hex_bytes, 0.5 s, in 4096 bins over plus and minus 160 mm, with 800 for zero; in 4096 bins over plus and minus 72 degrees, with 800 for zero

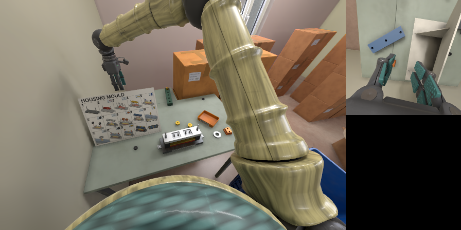R -319 375 614, 1 100 -1, 11 -1 -99, 51. Base. Head -13 46. Camera 624, 0 72 69, 100 0 0

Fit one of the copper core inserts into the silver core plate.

5216DCCBA7FF8028188C2800800800800800
